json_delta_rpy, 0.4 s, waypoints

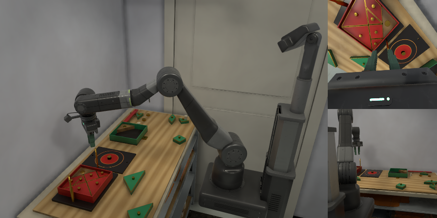R 676 177 217, 1 -1 -100, 73 -68 1, 25. Base. Camera 19 1073 896, 29 -85 -43, -95 -32 0

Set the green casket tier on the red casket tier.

{"arm": {"position": {"x": -4.8, "y": -164.9, "z": -3.2}, "rotation": {"roll": 0.5, "pitch": 0.2, "yaw": -23.1}}, "base": {"forward": -0.1, "left": -0.2, "turn_left": 0.0}}
